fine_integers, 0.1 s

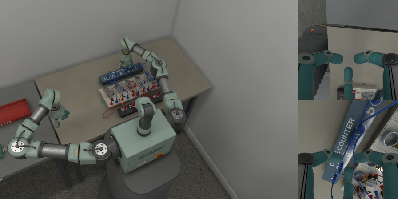R 680 -230 112, 6 1 -100, -99 8 -6, 24, tips 0 -20 133, 17 10 133, -17 10 132. L 393 329 186, 0 0 -100, 81 58 0, 24, tips 0 20 133, 17 -10 132, -17 -10 133. Base. Camera -447 385 1540, 45 -36 -81, -49 -86 11
68021,-22970,11218,-20919,22763,-539,2367,0,-2020,13253,1733,990,13290,-1675,970,13248,39266,32946,18626,-14361,-27888,-32,2383,0,2013,13288,1686,-991,13238,-1747,-987,13297,0,0,0

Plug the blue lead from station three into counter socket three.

68207,-23084,11190,-15008,26229,-718,2387,0,-2012,13253,1699,980,13298,-1688,976,13242,39270,32946,18642,-14367,-27890,-46,2401,0,2030,13300,1686,-1025,13311,-1769,-1004,13312,7,7,1
